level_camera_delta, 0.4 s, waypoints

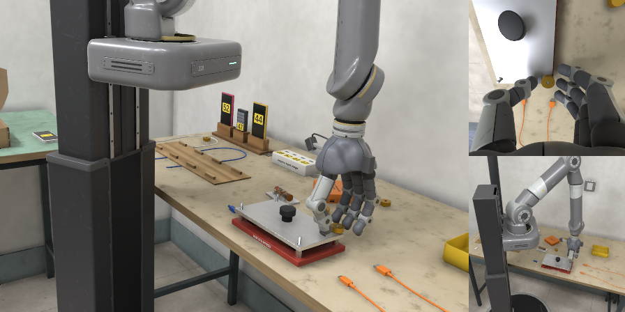R 224 393 868, 0 100 0, 84 0 55, 36, tips 0 -30 175, 30 28 178, 0 29 178, -30 28 178. Base. Camera 458, 2 30 96, 100 -5 0

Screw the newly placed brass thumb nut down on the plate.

R502500498500404501501t500499500i500500500m500500500r500500500 B501500500
